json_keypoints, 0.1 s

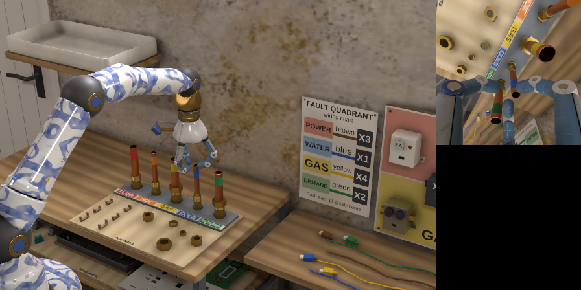R 620 -73 152, 2 0 -100, 100 -1 2, 28, tips 0 -22 133, 19 11 133, -19 11 132. Base. Camera -629 -1033 994, 74 51 -44, 56 -83 -2
{"arm": {"points": [618.4, -72.4, 272.0, 596.3, -72.6, 151.7, 644.2, -72.9, 152.4], "thumb": [0.0, -22.1, 132.8], "index": [19.0, 10.9, 132.6], "middle": [-18.9, 11.0, 132.3]}, "base": [0.0, 0.0, 0.000]}

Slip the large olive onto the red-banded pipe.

{"arm": {"points": [580.9, -67.4, 268.8, 554.3, -67.5, 148.5, 609.8, -67.9, 149.1], "thumb": [0.0, -25.6, 132.8], "index": [22.5, 12.5, 132.5], "middle": [-22.6, 12.8, 132.2]}, "base": [0.2, 0.0, 0.000]}
